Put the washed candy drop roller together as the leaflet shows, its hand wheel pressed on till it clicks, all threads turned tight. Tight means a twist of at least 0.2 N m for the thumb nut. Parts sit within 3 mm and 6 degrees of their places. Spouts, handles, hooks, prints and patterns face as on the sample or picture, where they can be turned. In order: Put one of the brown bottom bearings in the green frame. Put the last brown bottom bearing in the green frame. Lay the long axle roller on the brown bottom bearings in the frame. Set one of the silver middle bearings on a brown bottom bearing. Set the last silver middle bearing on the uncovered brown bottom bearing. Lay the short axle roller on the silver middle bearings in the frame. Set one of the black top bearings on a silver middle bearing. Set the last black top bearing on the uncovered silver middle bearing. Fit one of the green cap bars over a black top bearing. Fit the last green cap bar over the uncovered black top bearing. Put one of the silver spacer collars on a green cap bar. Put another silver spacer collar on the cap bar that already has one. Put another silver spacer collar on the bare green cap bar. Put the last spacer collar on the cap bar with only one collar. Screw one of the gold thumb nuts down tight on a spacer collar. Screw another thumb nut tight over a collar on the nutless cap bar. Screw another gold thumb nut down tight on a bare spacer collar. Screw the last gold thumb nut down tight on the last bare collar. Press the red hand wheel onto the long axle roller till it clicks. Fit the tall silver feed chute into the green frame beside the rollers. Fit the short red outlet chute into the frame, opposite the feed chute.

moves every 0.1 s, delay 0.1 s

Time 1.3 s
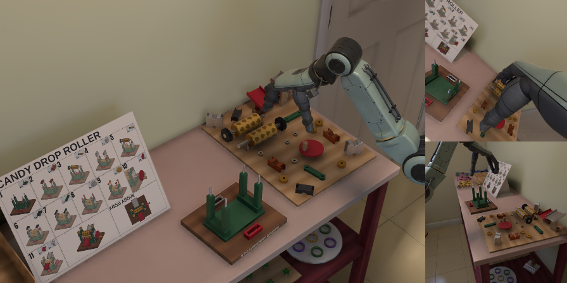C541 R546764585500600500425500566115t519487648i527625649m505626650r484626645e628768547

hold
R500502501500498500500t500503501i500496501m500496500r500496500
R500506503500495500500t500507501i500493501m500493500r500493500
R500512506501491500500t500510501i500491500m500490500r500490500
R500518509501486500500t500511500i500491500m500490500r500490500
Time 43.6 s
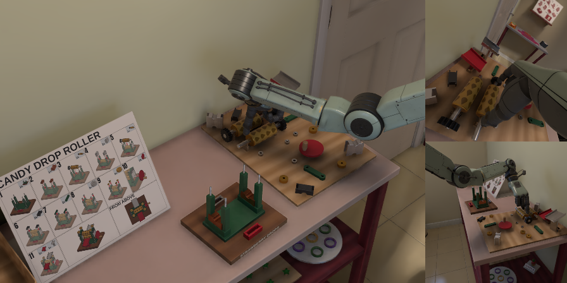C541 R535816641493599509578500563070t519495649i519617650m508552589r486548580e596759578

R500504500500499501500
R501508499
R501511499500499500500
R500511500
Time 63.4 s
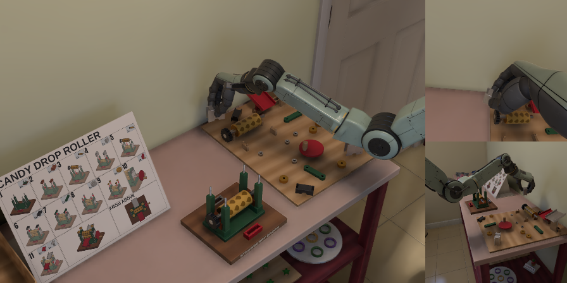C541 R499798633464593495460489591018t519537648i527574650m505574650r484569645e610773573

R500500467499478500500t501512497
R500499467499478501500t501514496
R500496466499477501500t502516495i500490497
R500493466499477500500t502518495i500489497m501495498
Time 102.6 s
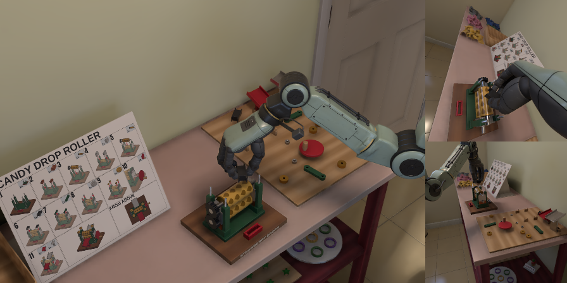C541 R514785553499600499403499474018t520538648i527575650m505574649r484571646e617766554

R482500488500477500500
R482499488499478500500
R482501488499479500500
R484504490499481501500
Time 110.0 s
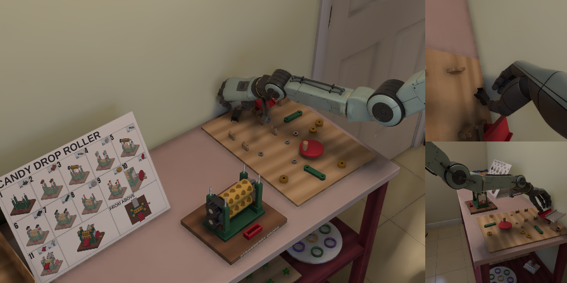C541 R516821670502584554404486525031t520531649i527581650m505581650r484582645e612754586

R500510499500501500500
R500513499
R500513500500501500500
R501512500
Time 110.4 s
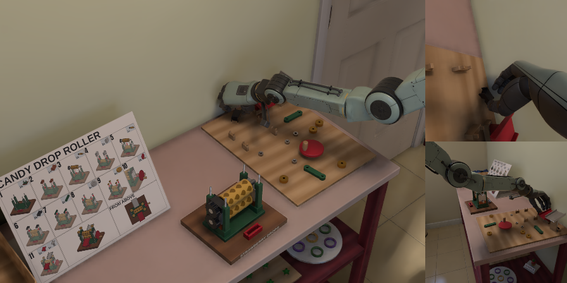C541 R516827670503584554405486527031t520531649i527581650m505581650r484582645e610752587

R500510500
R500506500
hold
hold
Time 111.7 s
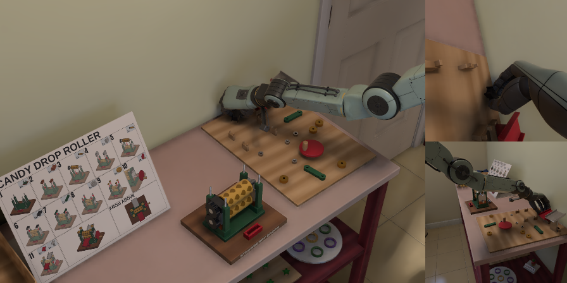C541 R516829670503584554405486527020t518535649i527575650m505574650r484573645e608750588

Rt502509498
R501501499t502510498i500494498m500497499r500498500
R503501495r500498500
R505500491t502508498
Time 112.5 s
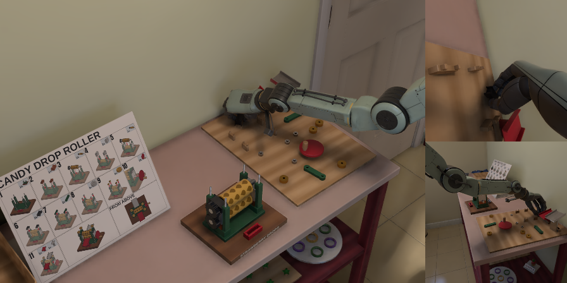C541 R519829663503584554405486527018t519536648i527574650m505573649r484568645e616759581

R506501488t501508498
R505501489t501507499
R504501493t501508498
Rt502509497
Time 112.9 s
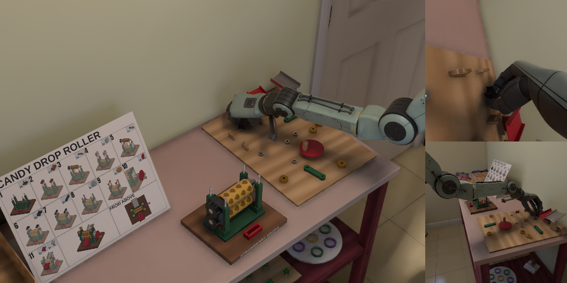C541 R522829659503584554405486527018t518536649i527574650m505573649r484568645e620763577

Rt502508498
hold
Rt501507499i500495499
Rt500502500i500498500m500499500
Rt500500499i500501500m500501500
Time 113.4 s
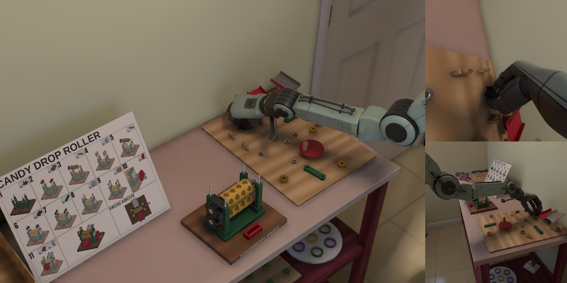C541 R522829659503584554405486527018t519536649i528574650m505573649r484568645e620763577

Rt500499500r500501500
Ri500501500m500502500r500502500
Rt500499500i500501500
Rt500497500i500503500m500504500r500504500
Rt501494500i500505500m500505500r500504500
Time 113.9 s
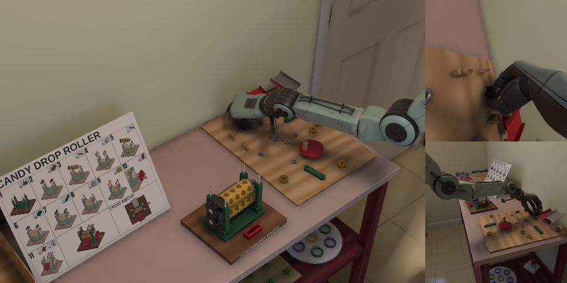C541 R522829659503584554405486527021t518535648i528576650m505575649r484570645e620763577

Rt501494500i500504500
Rt501494500i500502500m500501500
R500500500
R500495501498500500500
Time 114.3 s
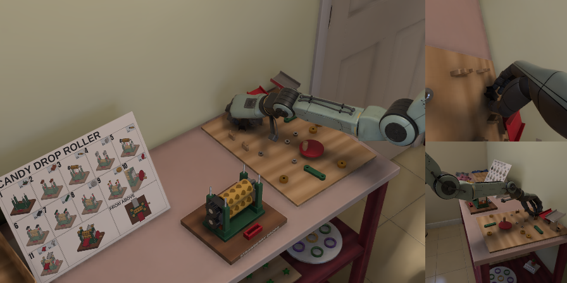C541 R522829659503584554405486527030t518530648i528580650m505579649r484573645e620763577

R500489501495500500500t502496501i500501500m500502500r500503500
R499486502489499501500t501500501i500502500m500503501r500507500
R499487502483499501500t500502501r500509500
R499488503479499501500t500503500
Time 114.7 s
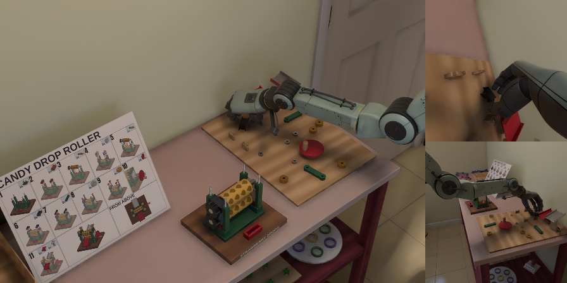C541 R522825659503590544405489528035t519527649i528582650m505581650r484578645e619761581

R499491503477498501500
R499494503478498501500
R499495503481499501500
R500496502486499501500
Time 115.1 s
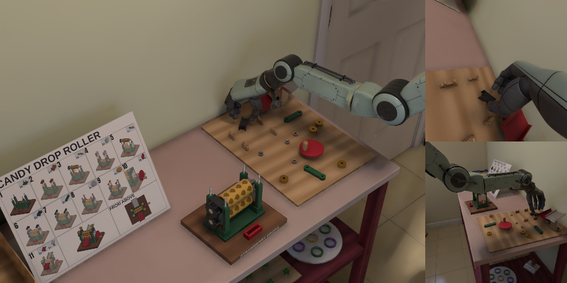C541 R521822658501600509404498527033t519530649i528582650m505582650r484583645e614751593

R500497501490500501500
R500499501495500500500
hold
R500500499
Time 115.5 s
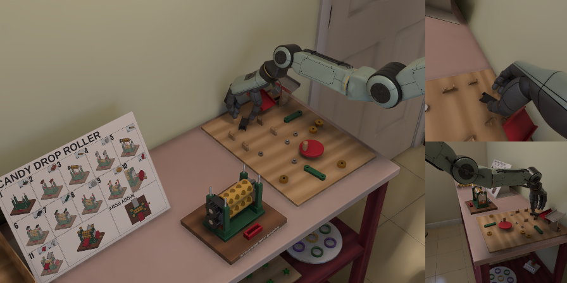C541 R521821658500600500404500527033t519530649i528582650m505582650r484583645e612747597

hold
hold
hold
hold
R501505500
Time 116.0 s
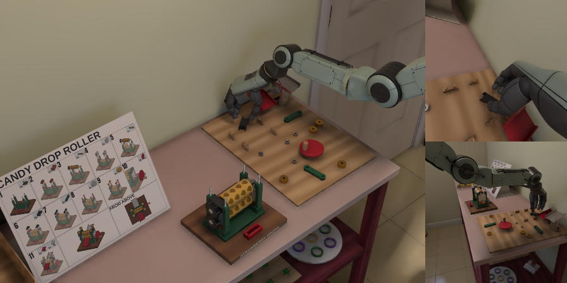C541 R521821658500600500404500527033t519530649i528582650m505582650r484583645e613747597

R502509499499499501500
R502512499
R501512499500499500500
R500511499
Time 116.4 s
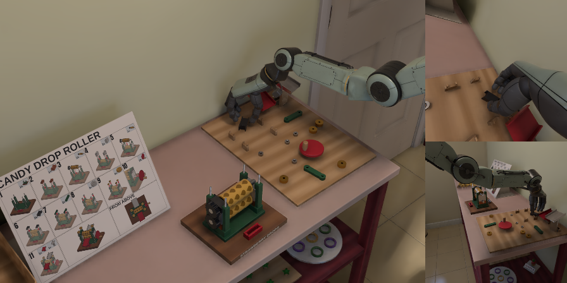C541 R522826658500600499403500526033t519530649i528582650m505582650r484583645e612746598

R500509500
R500506500
hold
hold
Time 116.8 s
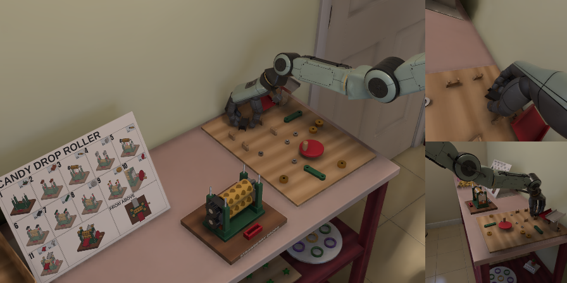C541 R522829658500600500403500525033t519530649i528582650m505582650r484583645e611745599

Rt500502500i500498500m500497500r500499500
Rt500505500i500495500m500494500r500496500
Rt500505500i500495500
Rt500505500i500494500m500495500r500496500
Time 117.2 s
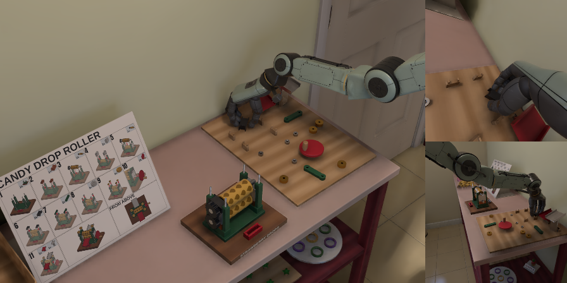C541 R522829658500600500403500525024t520534649i528578650m505577650r484580645e611745599

Rt500504500i500495500r500496500
Rt500501500r500496500
Rt501509497i499495498m501497498r500494500
Rt502519494i499490496m501494497r500494500
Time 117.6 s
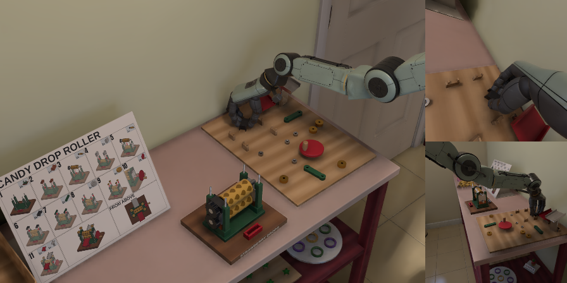C541 R522829658500600500403500525020t520535649i528575650m505575650r484575645e611745599

R500499500t502523492i499488496m501493497
R500494500t502524492i500486495m500493497r500497499
R500489499t502524492m500492497r500496499
R500484492500497500500t502525492i499484495m500491497
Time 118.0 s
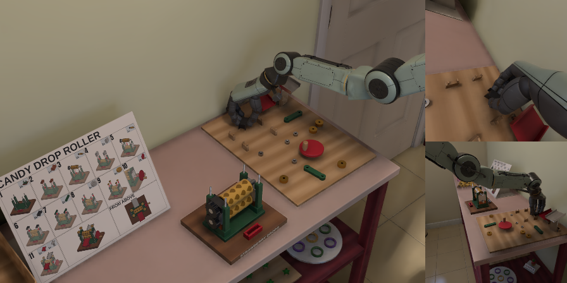C541 R522826657500600500403500525018t520537648i528575650m505574650r484571645e612746598

R501481482500494500500t502525491i499485495
R501480471500491500500t501525491m500492497
R501481463500488500500t500522493i500486496m501493498
R501480458500486500500t500520494i500487496m501494498
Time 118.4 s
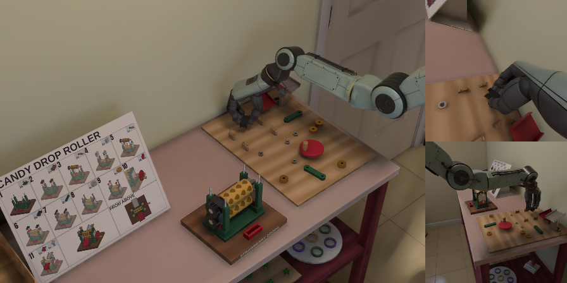C541 R522818646499600500401499512017t521537648i527575650m505574650r484571645e617755590

R501479454499485500500t500518494i500488496
R501478453499484500500t499516495i500490497m500495498
R501477453499484500500t499514496i499491497r500498499
R501477453499484500500
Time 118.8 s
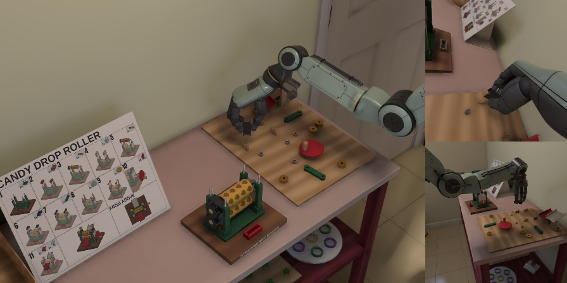C541 R523808625499600501401499489018t520537648i528575650m505574650r484571645e620761581

R501477453499484499500t499514496m500496498
R500477453499485499500
R500477453499485500500r501499500
R501477453499484500500t499516495i500491497
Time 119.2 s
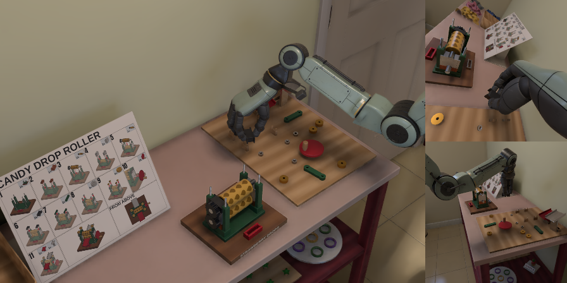C541 R523798605499600501406499466018t520537648i527574650m505574650r484571645e621764575

R501475453499484500500
R500475454499484500500t499517495m500495498r500497499
R500476454498484499500i500490497
R500482457499486499500t500518495
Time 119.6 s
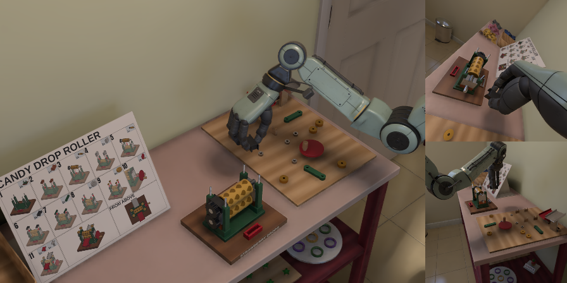C541 R524787584499600500417499444018t520537648i527575650m505574650r484571646e618764570

R500489460499487500500
R501496465499488500500
R501501471499490500500t499517495
R500510480499493500500t499516495
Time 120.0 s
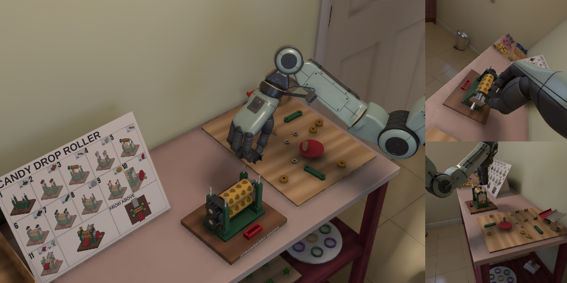C541 R524785568499600499428498431018t520537648i527575650m505574650r484571646e616764565

R500519491
R500522498
R500519500
R500511500
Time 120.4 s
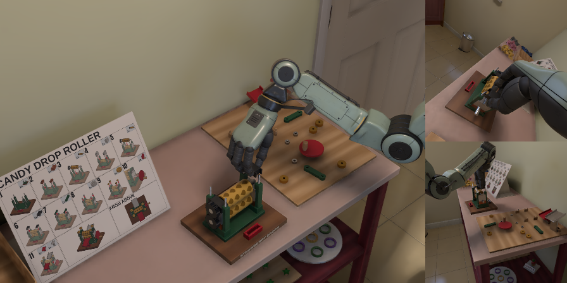C541 R524793566499600499430498429018t520537648i527575650m505574650r484571646e618766564

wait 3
R500500500
hold
hold
R501500499501500501500
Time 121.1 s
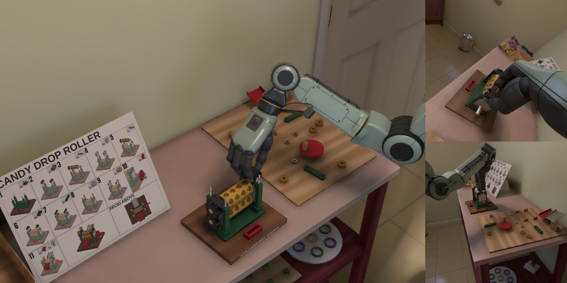C541 R524795566499600499430498429018t520537648i527575650m505574650r484571646e618766563

R501501499503499503500
R502502498505499504500
R502502497507500505500
R501504498506500505500
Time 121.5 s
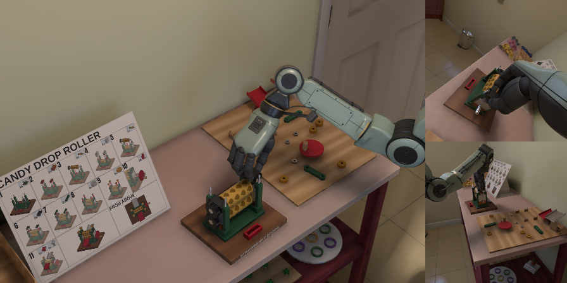C541 R524796565493600506430499428018t520537648i527575650m505574650r484571646e622768561

R501505499504500504500
R501506499
R500507500
R500504500
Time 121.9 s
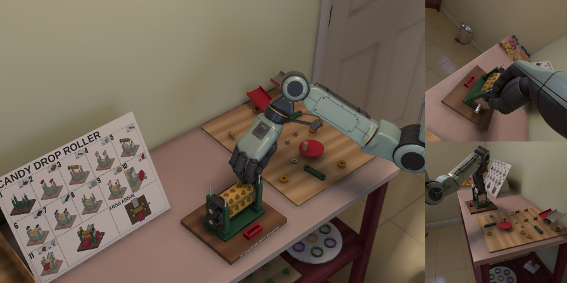C541 R524798565489599509431499428018t520537648i527575650m505574650r484571646e625770559

hold
Rt498516495i500491497r501496498
hold
Rt499512496i500493498m500497499r501497499
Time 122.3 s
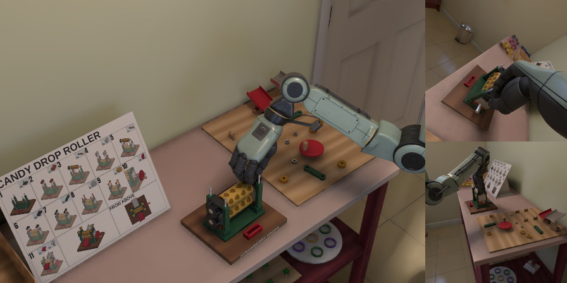C541 R524799565489599509431499428018t519536648i528574650m505574650r484571645e625770559

Rt500504499i500498500m500499500r500499500
Rt500501500i500501500m500501500r500501500
Rt501500500
Rt500500499i500501500m500501500r500501500
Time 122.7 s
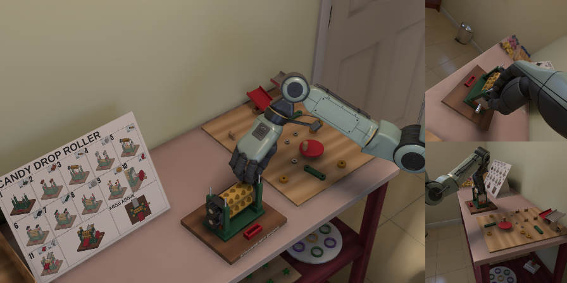C541 R524798565489599509431499428021t520535649i528575650m505575650r484572645e625770559

Rt500500499i500502500m500501500r500501500
Rt500498500i500504500m500504500r500504500
Ri500504500
Ri500502500
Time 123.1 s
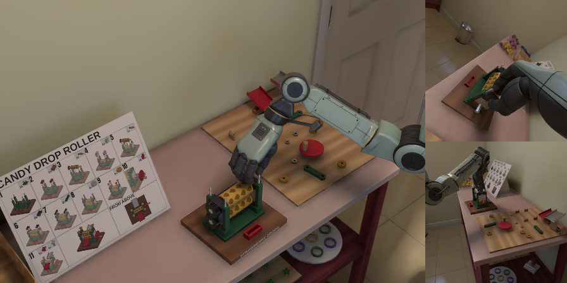C541 R524799565489599509431499428026t520533648i528579650m505578650r484575645e625770559

hold
R500499500
R500494500
R500489500m500501500r500502500
R500486500r500504500
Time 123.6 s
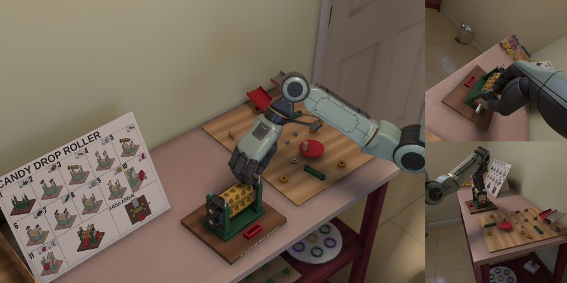C541 R524797565489599509430499428027t520532649i528579650m505579650r484576645e624770560

R500487500r500504500
R500492500m501500500
hold
hold
